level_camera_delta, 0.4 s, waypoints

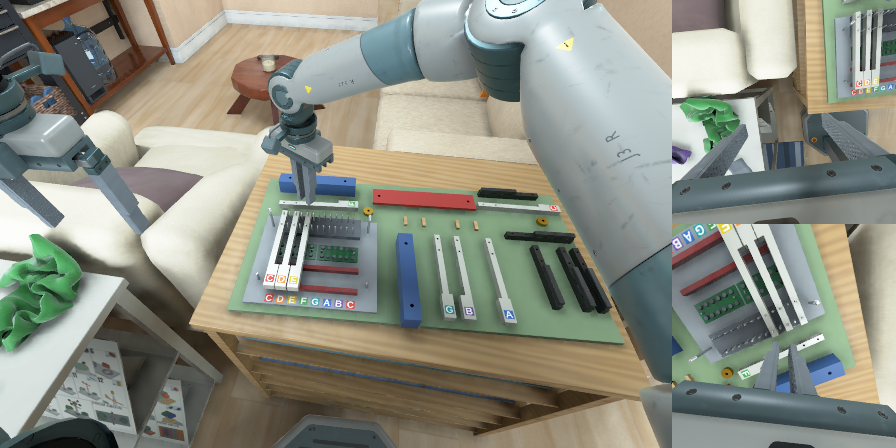R -68 506 505, 0 100 0, -79 0 61, 16. L -364 351 298, 0 100 0, 100 0 -9, 128. Base. Camera 587, 0 77 64, 100 0 0

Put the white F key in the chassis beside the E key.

R500506523501601500500 L500500500500500500500 B500500500
